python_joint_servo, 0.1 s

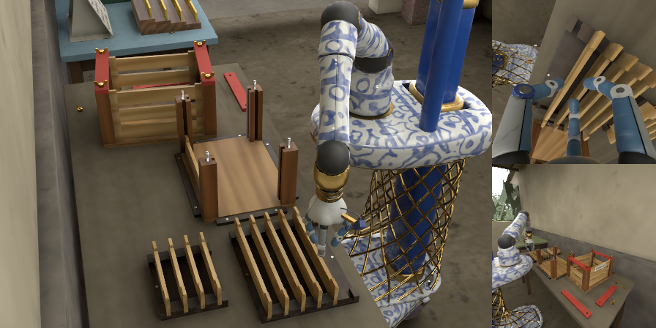R joints -44 48 20 86 -20 49 70, 351 444 897, 0 -1 -100, 100 1 0, 36, tips 0 -26 146, 23 13 147, -22 13 146. Torso joints 580. Base. Camera 818 1474 1953, -21 -78 -59, -97 26 0
arm.servo_j([-0.764, 0.846, 0.344, 1.509, -0.349, 0.851, 1.222])
arm.gripper.move(0.036)
arm.move_thumb(0.000, -0.026, 0.146)
arm.move_index(0.023, 0.013, 0.147)
arm.move_middle(-0.022, 0.013, 0.146)
torso.move(0.580)
base.move(0.000, 0.000, 0.000)

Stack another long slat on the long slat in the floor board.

arm.servo_j([-0.752, 0.840, 0.342, 1.538, -0.351, 0.827, 1.217])
arm.move_index(0.022, 0.013, 0.146)
